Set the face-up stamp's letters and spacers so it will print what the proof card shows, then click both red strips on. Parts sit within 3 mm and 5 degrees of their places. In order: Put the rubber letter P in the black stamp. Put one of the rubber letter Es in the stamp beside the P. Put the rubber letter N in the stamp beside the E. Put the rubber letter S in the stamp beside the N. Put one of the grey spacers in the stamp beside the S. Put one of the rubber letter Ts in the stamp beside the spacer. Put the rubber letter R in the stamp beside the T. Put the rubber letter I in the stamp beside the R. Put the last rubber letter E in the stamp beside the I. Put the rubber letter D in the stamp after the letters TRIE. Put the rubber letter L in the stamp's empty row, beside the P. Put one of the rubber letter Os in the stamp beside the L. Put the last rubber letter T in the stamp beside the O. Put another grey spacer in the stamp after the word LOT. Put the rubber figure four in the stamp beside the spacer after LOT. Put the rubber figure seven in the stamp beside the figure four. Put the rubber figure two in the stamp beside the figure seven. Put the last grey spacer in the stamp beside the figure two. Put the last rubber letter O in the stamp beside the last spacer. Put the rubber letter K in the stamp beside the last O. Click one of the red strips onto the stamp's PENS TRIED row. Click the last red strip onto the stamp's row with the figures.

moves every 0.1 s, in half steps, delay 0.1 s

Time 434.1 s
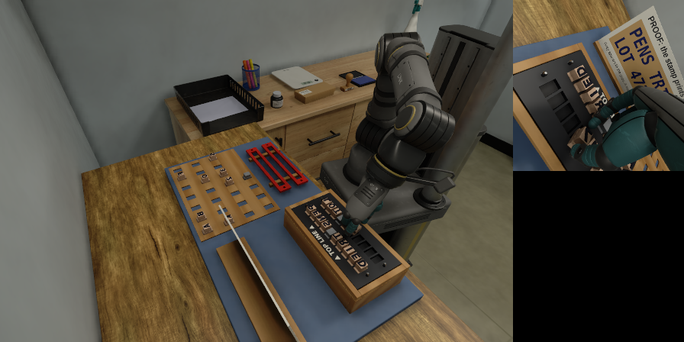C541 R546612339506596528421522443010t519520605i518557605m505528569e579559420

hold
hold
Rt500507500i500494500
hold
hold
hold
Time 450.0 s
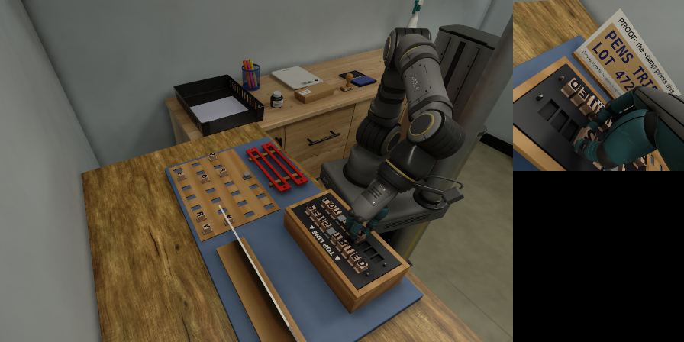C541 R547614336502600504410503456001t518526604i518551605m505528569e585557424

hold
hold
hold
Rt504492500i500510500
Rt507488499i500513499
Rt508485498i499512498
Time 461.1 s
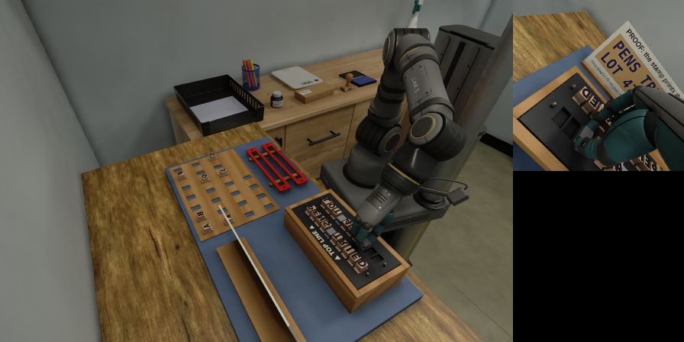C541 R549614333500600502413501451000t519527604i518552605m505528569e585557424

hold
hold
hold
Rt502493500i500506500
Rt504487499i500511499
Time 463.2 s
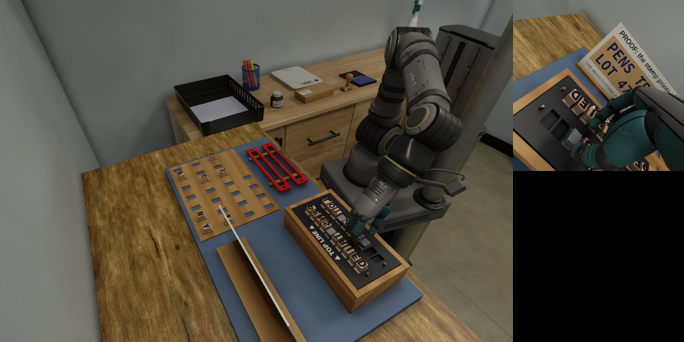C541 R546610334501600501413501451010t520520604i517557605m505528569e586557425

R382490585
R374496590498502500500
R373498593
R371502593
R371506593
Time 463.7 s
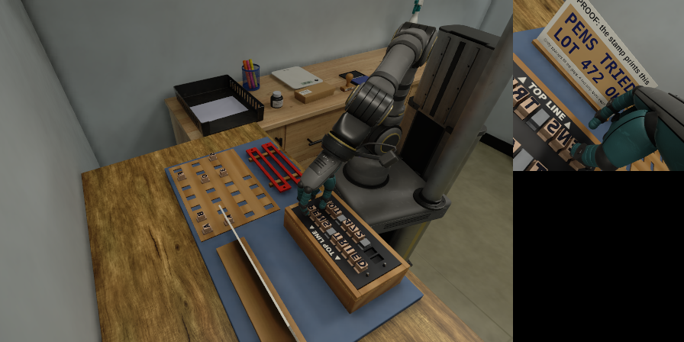C541 R522609352501600501413501451010t520520604i517557605m505528569e590557429

R371514593
R373520593500502502500
R373524593
R375526592
R372528591
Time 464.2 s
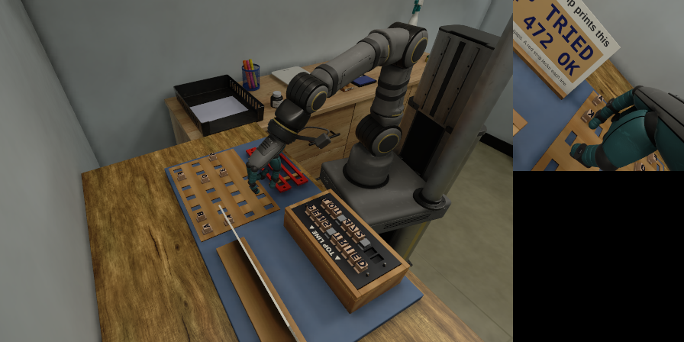C541 R497612369501600501412501452010t520520604i517557605m505528569e582557429

R372528591500502500500
R372528591
R376528590
R386528585498502502500
R400528574
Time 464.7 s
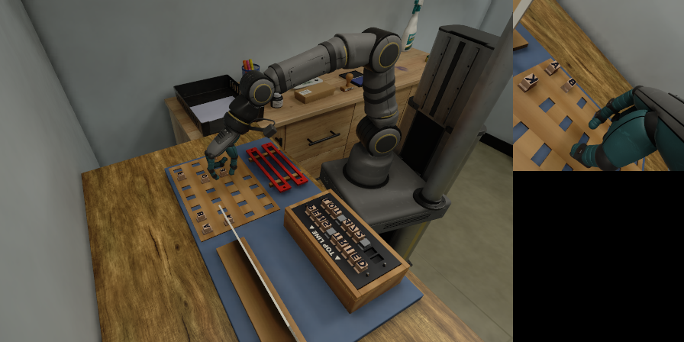C541 R473618386501600501412501453010t520520604i517557605m505528569e566561429

R426530556
R451530536
R474528518
R487520508
hold
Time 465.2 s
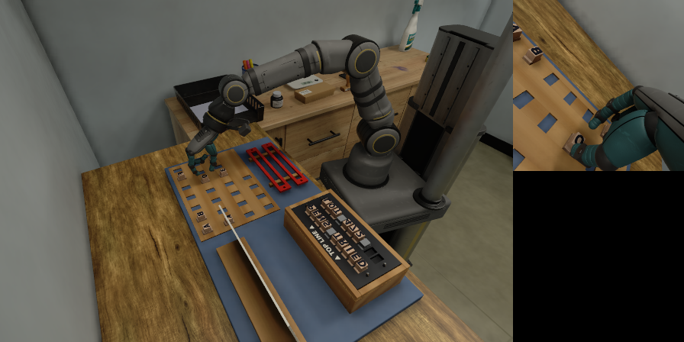C541 R463623393500600500412500453010t520520604i517557605m505528569e559564430

R498506502
hold
hold
hold
R500516500
R500530500500498500500
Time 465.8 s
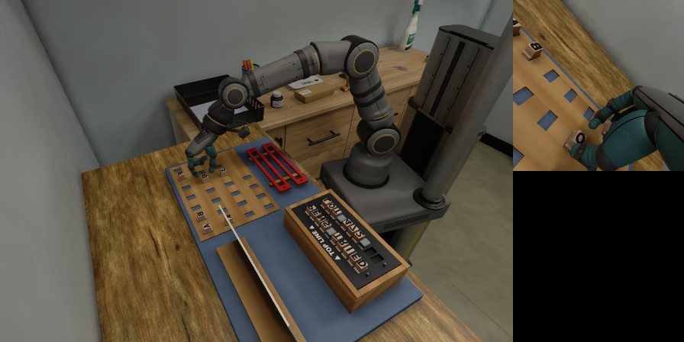C541 R463624394500600500412500453010t520520604i517557605m505528569e558564431

R500530500
R500520500
hold
hold
hold
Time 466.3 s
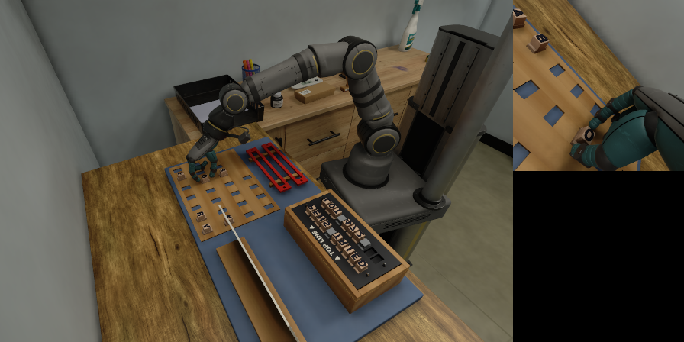C541 R463628394500600500412500452010t520520604i517557605m505528569e557564431

hold
Rt499507500i500494500
hold
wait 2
Ri500498500
Rt500502500i501496499
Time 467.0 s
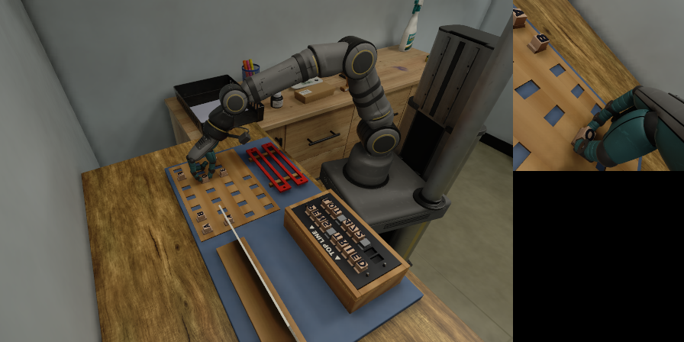C541 R463628394500600500412500452002t519526605i517553606m505528569e557564431

Rt500503500i501495499
Rt500504500i500494499
hold
Rt501505499
hold
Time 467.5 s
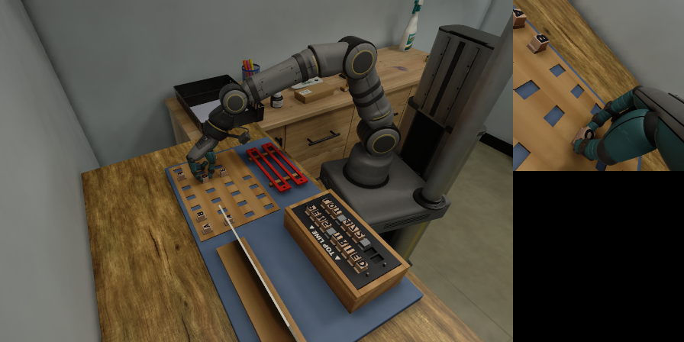C541 R463628394500600500412500452001t519526605i518551606m505528569e557564431

hold
R500482500
R504462497
R520438485500500502500
R545426467
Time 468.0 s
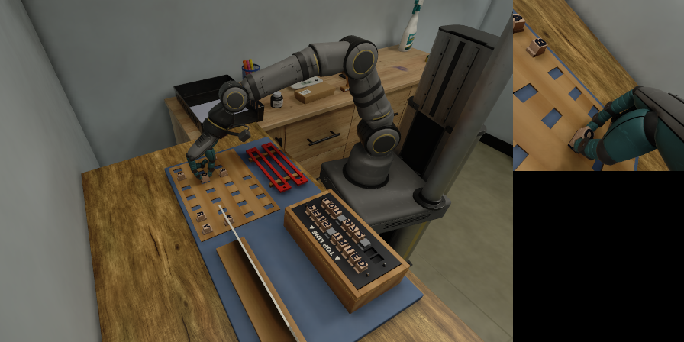C541 R463624393500600500412500452001t519526605i518551606m505528569e559564430

R576432444503500504500
R600444426503500504500
R614456415503500506500
R620464413
R624466410503500504500
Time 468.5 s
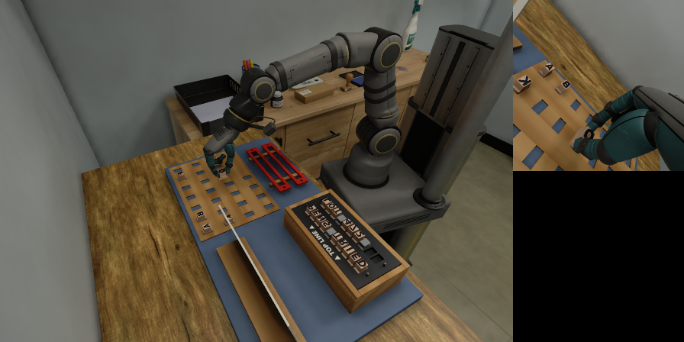C541 R481613380497600502412498452001t519526605i518551606m505528569e574558429

R624466410503500504500
R623466408505500503500
R623466408503502504500
R624470410503502504500
R624474410503502504500
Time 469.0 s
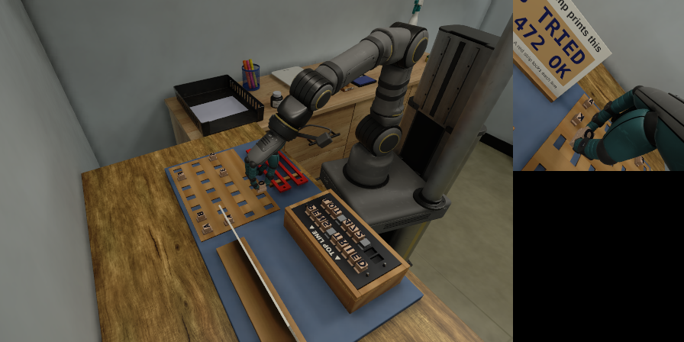C541 R505607362494600504412496453001t519526605i518551606m505528569e586557429

R624482410503500504500
R623490408503500504500
R623496408503500504500
R625498406503500504500
R625500408503502504500
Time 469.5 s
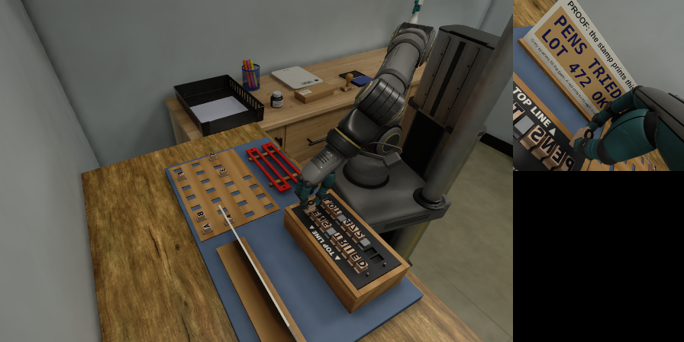C541 R527604346491599505412495453001t519526605i518551606m505528569e589557429

R623500408503502504500
R613506418503502504500
R594512431503500504500
R566522453503500504500
R536528474503500504500
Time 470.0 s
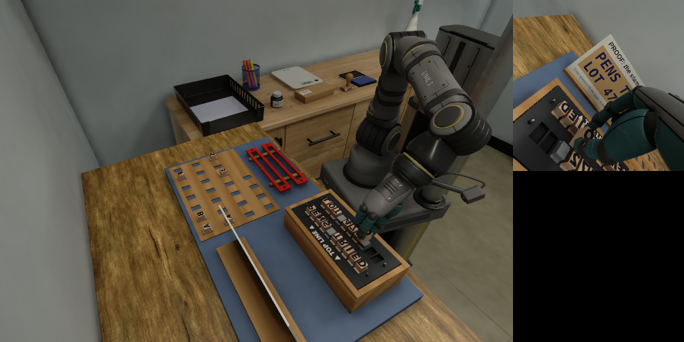C541 R549605330488599508412493454001t519526605i518551606m505528569e582558420

R513528492
R502522500500500502500
hold
hold
hold
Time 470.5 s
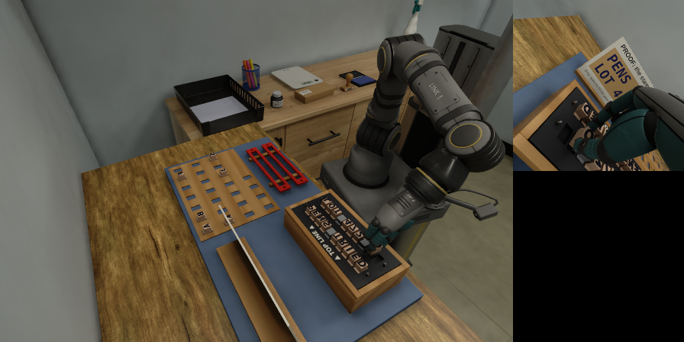C541 R552610328486599509412492453001t519526605i518551606m505528569e580559417

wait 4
R498498502
hold
hold
R497504505500496500500
R495508505502492500500
R495510507
R497508505502494500500
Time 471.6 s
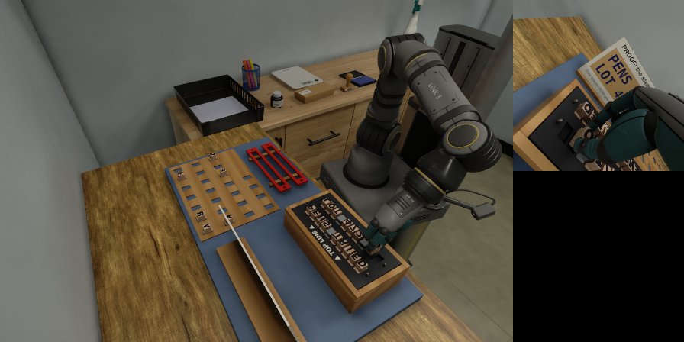C541 R552611328486599509413492451001t519526605i518551606m505528569e580559418

R498506502
R500504500500498498500
R498504500495500491500
R494504503489500483500
R491506505484500478500
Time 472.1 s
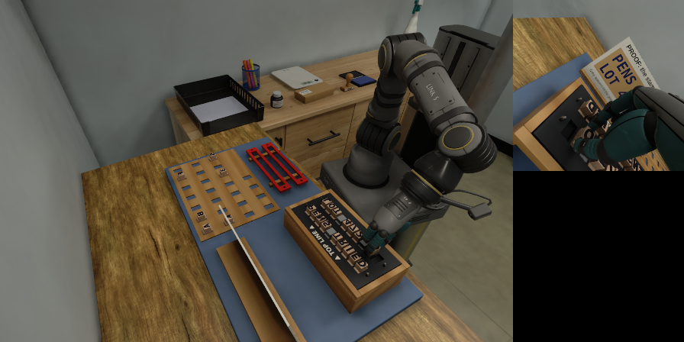C541 R552612328489599507414494450001t519526605i518551606m505528569e581559419

R491508507484500478500
R493508505487500484500
R495504505
hold
R498498502500500498500
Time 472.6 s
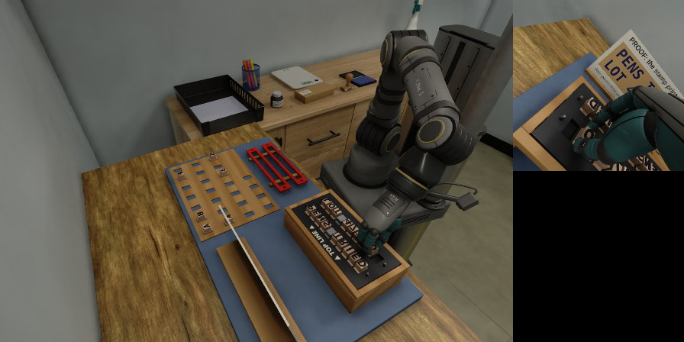C541 R551613329499600500413499450001t519526605i518551606m505528569e583558422

hold
hold
R498500500t502493500i500506500
Rt503485499i500511500
Rt505482497i500514499
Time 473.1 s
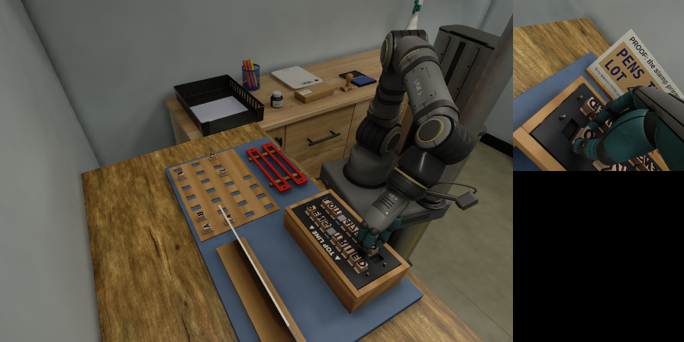C541 R551614329500600500413500450007t521521605i518555606m505528569e583558422

Rt501491499i500507500
Rt498502500i500499500
Rt496507501i500494500
Rt497507501
Rt498505500
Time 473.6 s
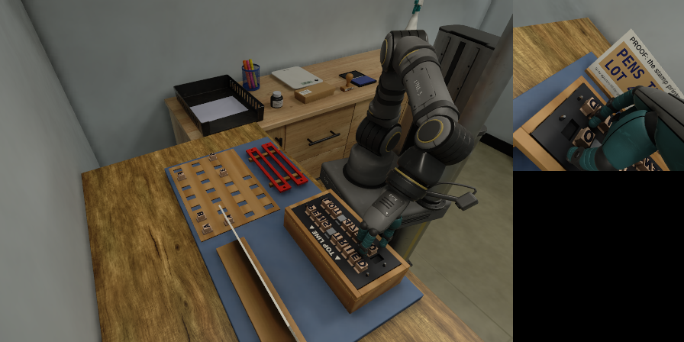C541 R551614329500600500413500450013t520517605i518558606m505528569e582558422

hold
Ri499500500
hold
Ri500501500
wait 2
R495482505
R487468510
R458464527
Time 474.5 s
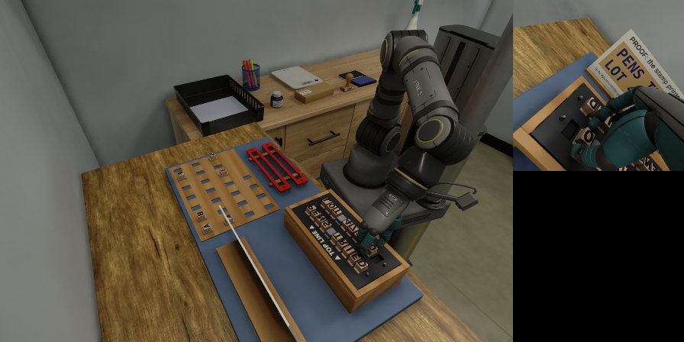C541 R551613329500600500413500450010t519520605i518558606m505528569e583558422

R426472546
R396484563500502500500
R380492573
R370496577
R369500579500502500500
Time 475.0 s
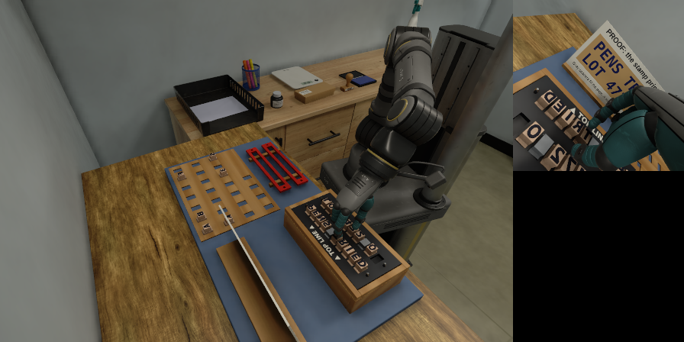C541 R535608338500600500413500451010t519520605i518558606m505528569e586557427

R369504579
R371514579500502500500
R373528579
R374542574500502500500
R372550564
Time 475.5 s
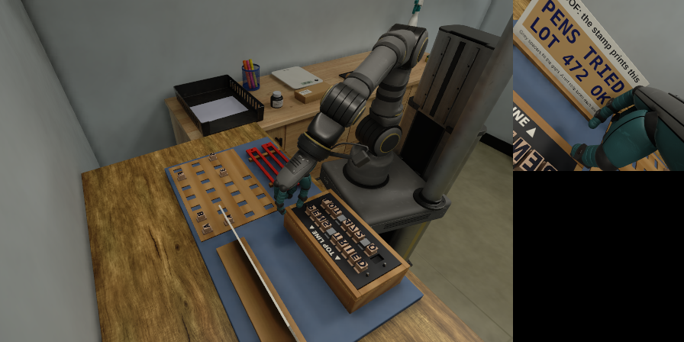C541 R510611353500600500413500451010t519520605i518558606m505528569e582557427

R372550548
R374542526500502502500
R386534506e406530484
R412530495498504502500e421528486
R442530493
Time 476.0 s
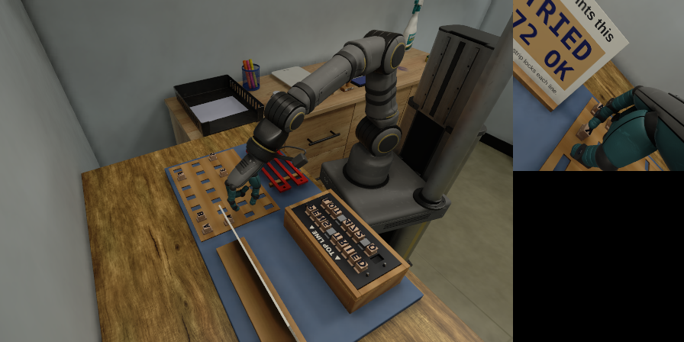C541 R487619359500600501412501452010t519520605i518558606m505528569e566561424

R471526494498502500500
R488520498
hold
hold
hold
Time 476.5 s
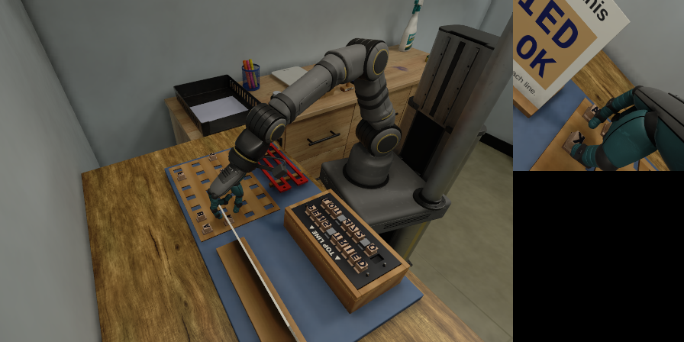C541 R481624358500600500412500453010t519520605i518558606m505528569e562563424

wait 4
R500500500
hold
hold
R500500502
hold
hold
hold
R500516500500498500500
R500530500
